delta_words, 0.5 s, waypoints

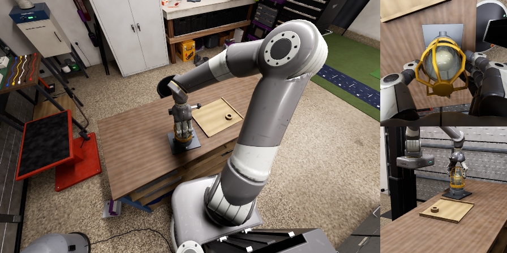R -43 668 485, 0 100 0, 23 0 -97, 103, tips 0 -65 176, 30 53 178, 0 61 178, -30 54 178. Camera 838, 0 81 58, 100 0 0

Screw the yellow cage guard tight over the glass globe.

R down 2 tipaway 0 close 15t500511501i500493500m500495500r500493500
